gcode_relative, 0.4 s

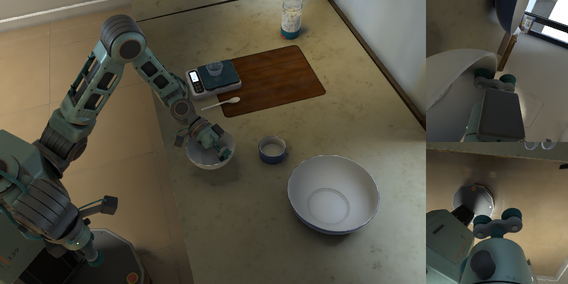R 452 6 377, 4 9 -99, 90 -43 0, 40. L 482 458 139, 91 -25 -34, 33 -9 94, 0. Camera 874 -125 1110, -37 50 -79, 86 51 -8

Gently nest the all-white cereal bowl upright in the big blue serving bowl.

T2 G91 G1 X23.3 Y5.3 Z10.0 A0.0 B0.3 C2.3 S0.0
